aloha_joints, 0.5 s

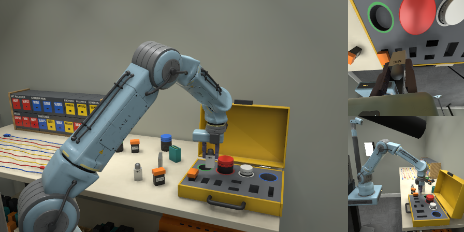R joints 39 39 21 87 -33 67 139, 568 -245 137, 0 1 -100, 14 -99 -1, 31. Torso joints 490. Base. Camera -336 -465 544, 89 37 -27, 38 -93 -2
[0.679, 0.676, 0.360, 1.524, -0.573, 1.166, 2.430, 0.43, 0.490, 0.000, 0.000, 0.000]

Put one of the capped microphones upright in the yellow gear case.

[0.751, 0.800, 0.296, 1.341, -0.576, 1.222, 2.377, 0.00, 0.490, 0.000, 0.000, 0.000]
